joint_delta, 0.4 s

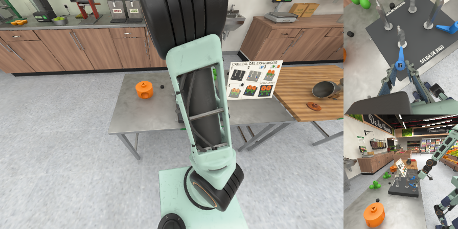R joints -37 25 -38 134 49 3 -19, 485 -37 94, 41 -19 -89, -42 -91 0, 30. Torso joints 374. Base. Camera -6 125 672, 60 -8 -80, -13 -99 0

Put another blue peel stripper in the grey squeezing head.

R601507612502498452489470 B500500500
